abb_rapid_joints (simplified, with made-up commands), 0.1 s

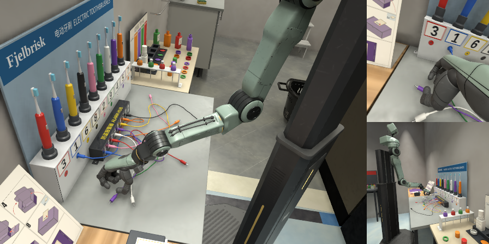R joints -74 6 76 -22 -45 64, 261 531 36, -14 28 -95, 89 46 0, 11, tips 22 35 129, 24 78 130, 7 52 90, -13 48 80. Torso joints 822. Base. Camera -314 815 844, 55 -58 -60, -66 -75 11
MoveAbsJ [-74.1,5.8,75.7,-22.2,-45.5,63.5], v10, fine, tool0;
g_MoveTo 11.4;
Set_thumb [22.1,34.7,128.6];
Set_index [23.5,78.4,130.3];
Set_middle [7.5,52.0,89.6];
Set_ring [-13.3,48.1,79.5];
Set_torso [821.7];
Set_base [0.0,0.0,0.0];

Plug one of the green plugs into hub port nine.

MoveAbsJ [-73.7,5.5,76.8,-21.0,-46.1,61.4], v50, fine, tool0;
g_MoveTo 11.6;
Set_thumb [22.0,34.1,128.6];
Set_index [23.2,78.8,130.3];
Set_middle [7.4,52.1,89.4];
Set_ring [-13.4,48.7,79.2];
Set_base [-0.1,0.0,0.0];
